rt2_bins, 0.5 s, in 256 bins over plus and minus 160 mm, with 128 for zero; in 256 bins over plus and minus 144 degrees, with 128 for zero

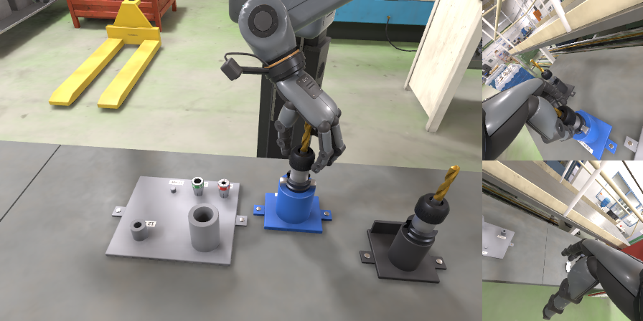R 560 -231 343, 0 0 -100, 100 0 0, 96, tips 17 -13 122, 29 106 124, 6 107 125, -18 107 121. L 573 288 154, 2 0 -100, -9 -100 0, 44, tips 17 -16 123, 26 -76 125, 6 -77 125, -13 -40 67. Base. Camera 1011 411 519, -66 -37 -65, -50 87 2

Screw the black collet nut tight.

0 128 128 128 128 128 128 0 128 128 128 128 128 128 128 128 128 128 128 128 127 127 128 128 128 148 139 128 128 128 128 128 128 128 128 128 128 128 128 128 128 128
